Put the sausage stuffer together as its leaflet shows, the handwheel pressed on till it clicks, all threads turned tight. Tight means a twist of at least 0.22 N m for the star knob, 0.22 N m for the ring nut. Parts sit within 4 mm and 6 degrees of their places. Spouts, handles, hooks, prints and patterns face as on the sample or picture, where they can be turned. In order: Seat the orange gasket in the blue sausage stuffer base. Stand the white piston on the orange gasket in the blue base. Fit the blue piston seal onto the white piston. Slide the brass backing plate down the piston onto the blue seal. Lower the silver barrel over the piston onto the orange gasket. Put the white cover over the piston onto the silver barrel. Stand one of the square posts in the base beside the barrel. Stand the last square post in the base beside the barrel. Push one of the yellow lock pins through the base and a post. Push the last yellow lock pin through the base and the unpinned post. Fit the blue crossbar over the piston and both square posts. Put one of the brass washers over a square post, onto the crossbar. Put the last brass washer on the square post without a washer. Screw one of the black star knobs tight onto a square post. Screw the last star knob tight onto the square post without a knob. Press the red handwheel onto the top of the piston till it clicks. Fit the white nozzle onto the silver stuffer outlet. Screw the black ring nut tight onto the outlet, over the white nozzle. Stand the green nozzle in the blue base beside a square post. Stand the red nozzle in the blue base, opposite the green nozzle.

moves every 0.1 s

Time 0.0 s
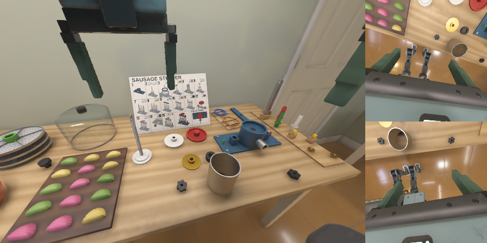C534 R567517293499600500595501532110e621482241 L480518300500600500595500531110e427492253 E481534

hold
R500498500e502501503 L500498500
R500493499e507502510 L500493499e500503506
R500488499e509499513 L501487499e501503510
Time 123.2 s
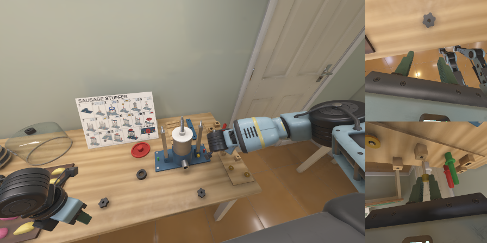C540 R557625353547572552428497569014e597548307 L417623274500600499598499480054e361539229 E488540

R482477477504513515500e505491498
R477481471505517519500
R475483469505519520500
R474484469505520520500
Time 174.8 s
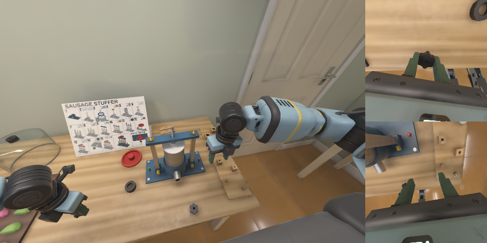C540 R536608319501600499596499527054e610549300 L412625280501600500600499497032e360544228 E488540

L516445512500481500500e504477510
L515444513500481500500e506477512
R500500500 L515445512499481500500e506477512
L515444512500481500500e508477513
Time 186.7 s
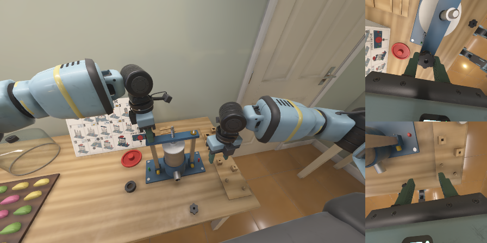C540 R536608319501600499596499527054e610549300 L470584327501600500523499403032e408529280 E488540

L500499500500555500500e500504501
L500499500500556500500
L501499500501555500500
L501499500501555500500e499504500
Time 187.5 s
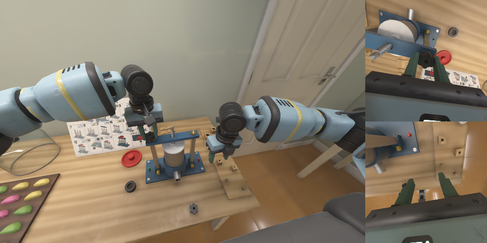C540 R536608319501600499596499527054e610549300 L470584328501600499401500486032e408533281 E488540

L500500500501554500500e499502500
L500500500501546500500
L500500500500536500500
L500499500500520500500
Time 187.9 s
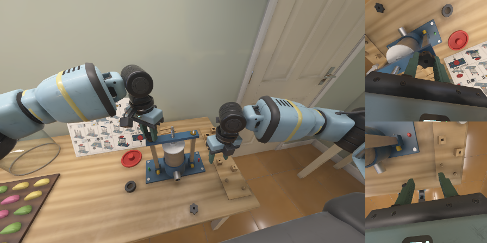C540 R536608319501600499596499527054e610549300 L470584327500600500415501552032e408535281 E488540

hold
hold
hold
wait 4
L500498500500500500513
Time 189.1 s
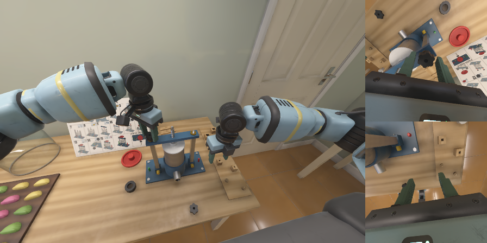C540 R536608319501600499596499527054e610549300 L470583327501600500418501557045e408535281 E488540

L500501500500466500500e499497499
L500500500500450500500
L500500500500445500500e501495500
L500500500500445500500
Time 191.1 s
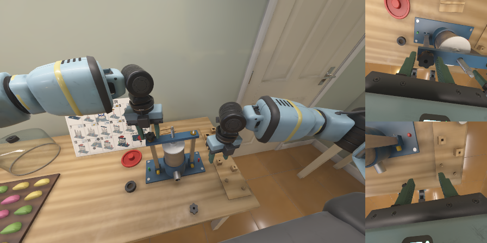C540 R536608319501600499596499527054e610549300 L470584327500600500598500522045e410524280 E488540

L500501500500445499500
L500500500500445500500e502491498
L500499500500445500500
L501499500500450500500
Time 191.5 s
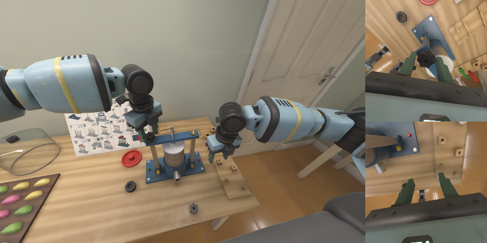C540 R536609319501600499596499527054e610549301 L470584328500600500550500587045e410521279 E488540

L500501500500459500500e502493499
L500500501500472500478
L500500500500487500500
hold
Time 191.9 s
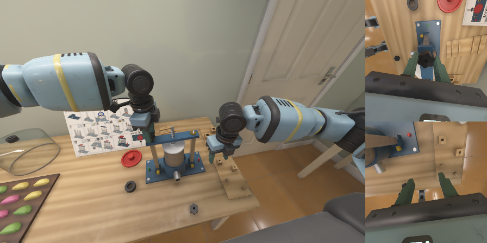C540 R536608319501600499596499527054e610549300 L470584327501600499508501600033e411519278 E488540

hold
L500500500500513500500
L500500500500535500500
L500500500500550500500e498506501
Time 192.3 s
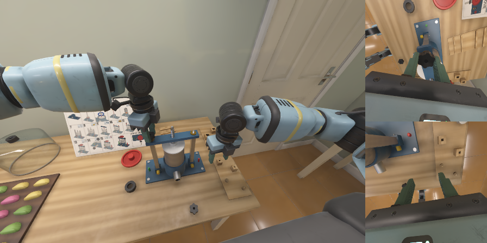C540 R536608319501600499596499527054e610549300 L470584327501600499532501595032e411520279 E488540

L500500500500555500500
L500500500500556500500
L500500500500555500500e499507502
L500500500500555500500
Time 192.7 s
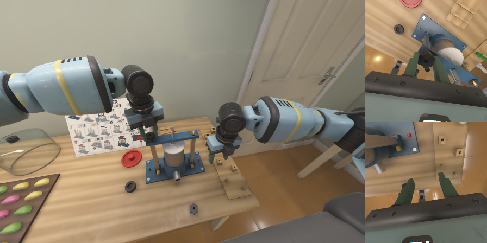C540 R536608319501600499596499527054e610549300 L470584327500600499591500541032e410523279 E488540

L500500500501556500500
L500500500500555500500e499506501
L500500501500555500500
L500500501500556500500
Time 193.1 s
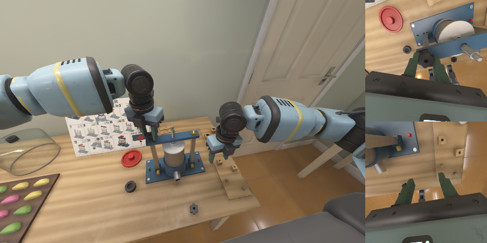C540 R536608319501600499596499527054e610549300 L470584327500600499592500460032e409527280 E488540

L500500500500555500500e498505500
L500500500501555500500
L500500500500556500500
L500499501500555500500e500504501
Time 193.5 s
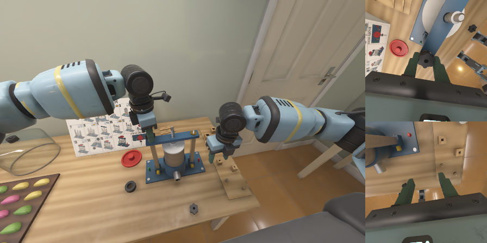C540 R536608319501600499596499527054e610549300 L470584327500600500532500405032e409530281 E488540

L500499501500555500500
L500499500500555500500
L500500500500555500500e499503500
L500500500500556500500
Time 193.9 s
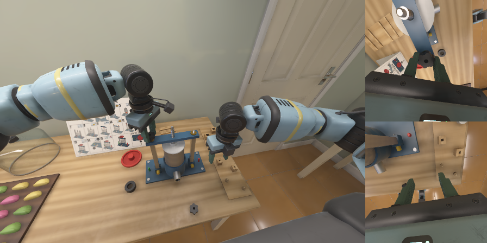C540 R536608319501600499596499527054e610549300 L470584327500600500452500412032e408531281 E488540

L501500500500556500500
L500500500500555500500e499503500
L500500500500555500500
L500500500500555500500
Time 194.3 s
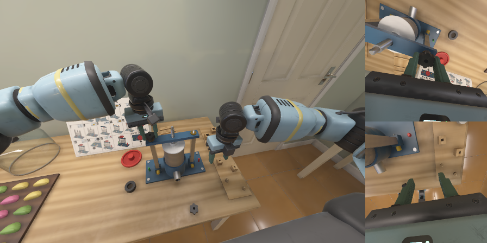C540 R536608319501600499596499527054e610549300 L470583327501600500403500476032e408533281 E488540

L500500500500556500500e500503500
L500500500500551500500
L500500500500541500500
L500500500500528500500
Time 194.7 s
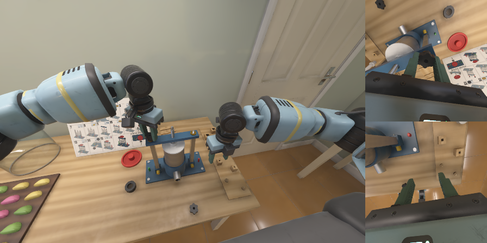C540 R536608319501600499596499527054e610549300 L470584328501600500412501548032e408535281 E488540

L500500500500513500500
hold
hold
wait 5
L500501500500500500513
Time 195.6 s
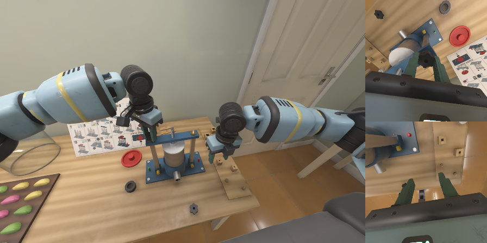C540 R536608319501600499596499527054e610549300 L470584328501600500418501558032e408536281 E488540

hold
hold
hold
L500499500500487500500e500496500
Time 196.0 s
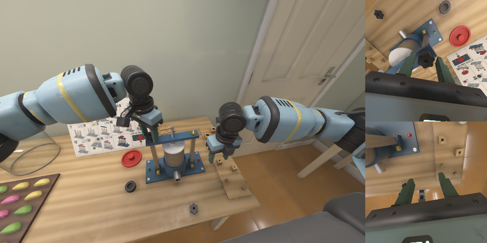C540 R536608319501600499596499527054e610549300 L470584328501600500418501558045e408536281 E488540

L500499500500465500500
L500500500500450500500
L500500500500445500500e500495499
L500500500500445500500
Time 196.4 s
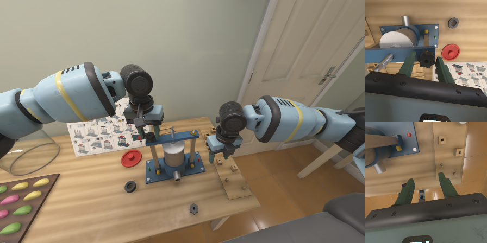C540 R536608319501600499596499527054e610549300 L470584327501600500400501496045e408534281 E488540

L500499500500445500500
L500501500500445500500e501496500
L500500500500445500500
L500499500500445500500e500495499
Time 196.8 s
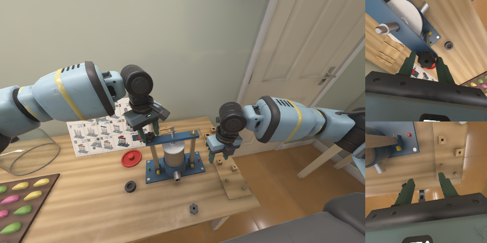C540 R536608319501600499596499527054e610549300 L470584327501600500435501424045e408532281 E488540

L500500500500445500500
L500500500500445500500e501492499
L500500500500445500500
L500500500500445500500
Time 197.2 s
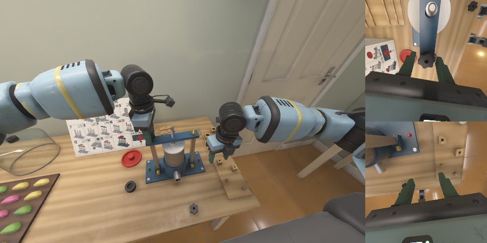C540 R536608319501600499596499527054e610549300 L470584327500600500513500401045e408530280 E488540

L500501500500445500500e502495500
L500500500500445500500
L500499500500445500500
L500500500500445499500e500495499
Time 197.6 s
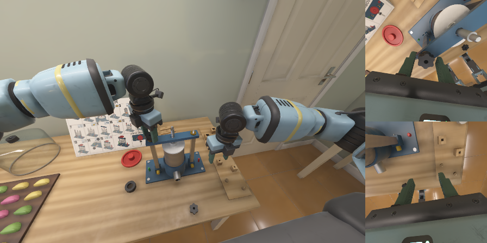C540 R536608319501600499596499527054e610549300 L470584327500600500582500443045e409528280 E488540

L500500500500445499500
L500500500500444500500e501491498
L500500500500445500500
L500499500500445500500
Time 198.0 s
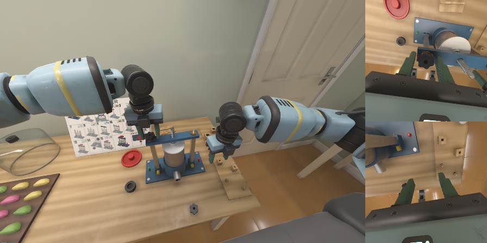C540 R536608319501600499596499527054e610549300 L470584327500600500598500522045e409525280 E488540

L500500500500445500500e502493499
L500500500500445500500
L500500500500445500500e502491498
L500499500500450500500
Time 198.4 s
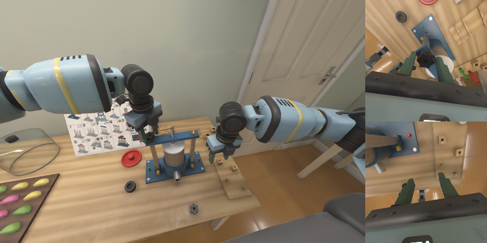C540 R536608319501600499596499527054e610549300 L470584327500600500550500587045e410521279 E488540

L501500500500459500500
L500501500500472500478
L500500500500487500500e501495499
hold
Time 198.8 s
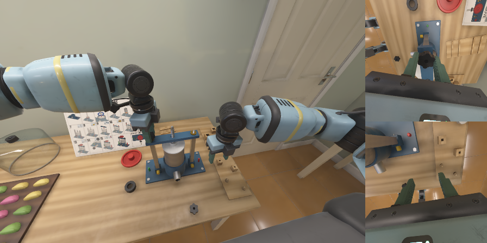C540 R536608319501600499596499527054e610549300 L470584327500600499509501600033e411519278 E488540

hold
L500500500500513500500
L500500500500535500500
L500500500500550500500e496509501
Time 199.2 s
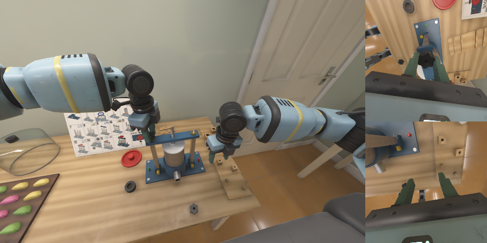C540 R536608319501600499596499527054e610549300 L470584327500600499532500595032e411520279 E488540

L500500500500554500500
L500500500500555500500e498507501
L500500500500555500500
L500500500500555500500e499505501
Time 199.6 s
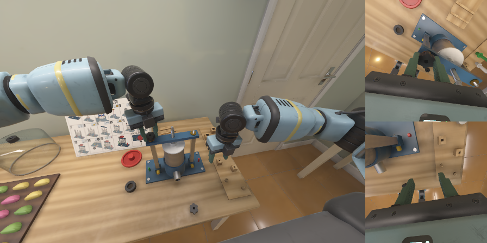C540 R536608319501600499596499527054e610549300 L470585327500600500591500541032e409525280 E488540

L500500501500555500500
L500500500500556500500
L500500500500555500500e499505501
L500500500500555500500
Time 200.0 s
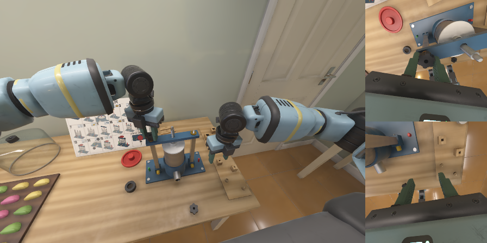C540 R536608319501600499596499527054e610549300 L470584327500600500592499460032e409527280 E488540

L500499500500556500500
L500499501500556500500e500505501
L500499501500555500500
L500499500501555500500
